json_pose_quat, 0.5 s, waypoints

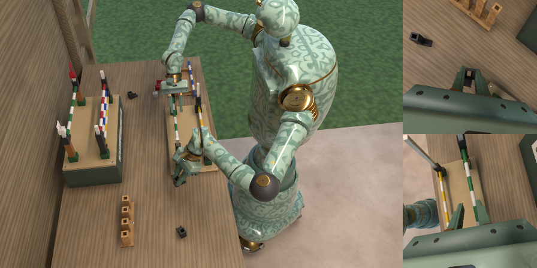R 472 -25 164, 1 50 -87, 100 -1 0, 28. L 502 286 93, 47 19 -86, 39 -92 1, 22. Base. Camera 517 1054 1188, -9 -67 -74, -99 14 0
{"right": {"position": [0.472, -0.025, 0.164], "rotation": [0.182, -0.685, -0.680, -0.185], "gripper": 0.028}, "left": {"position": [0.502, 0.286, 0.093], "rotation": [0.048, -0.945, -0.195, -0.257], "gripper": 0.022}, "base": [0.000, 0.000, 0.000]}

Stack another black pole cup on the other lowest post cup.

{"right": {"position": [0.419, -0.211, 0.194], "rotation": [0.183, -0.687, -0.680, -0.180]}, "left": {"position": [0.455, 0.234, 0.214], "rotation": [0.122, -0.846, -0.467, -0.226], "gripper": 0.013}}
